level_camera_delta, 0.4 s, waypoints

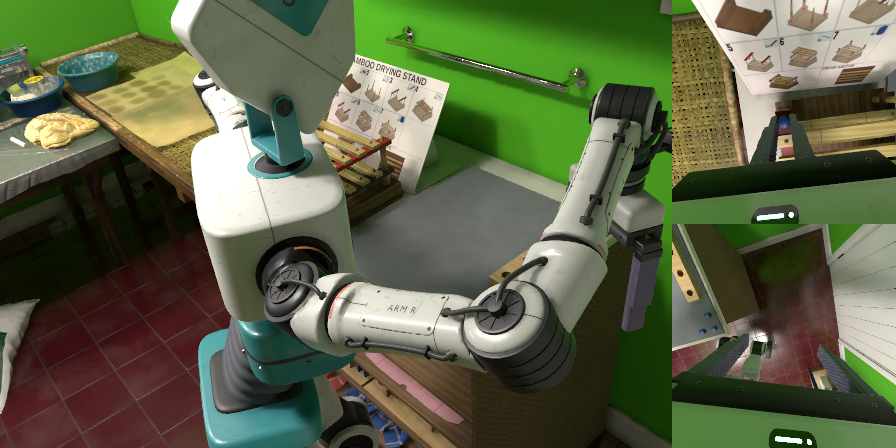R 283 604 670, 0 100 0, 24 0 -97, 128. L -156 730 1662, 12 99 10, 65 0 -76, 21. Base. Camera 923, -7 56 83, 99 13 0

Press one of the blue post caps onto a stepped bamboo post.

R500500500 L499504500500500500512
